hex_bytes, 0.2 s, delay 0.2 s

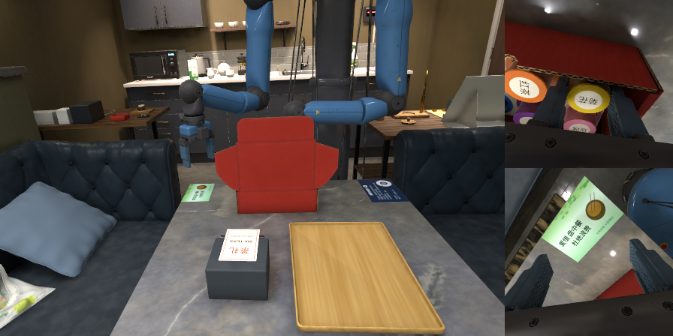R -197 354 987, 0 100 0, 67 0 74, 94. L 124 427 922, 0 97 -24, 100 0 -3, 47. Base. Camera 1226, -2 37 93, 100 5 0

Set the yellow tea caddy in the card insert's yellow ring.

8008008008008008000007FF800809800800800899800800800
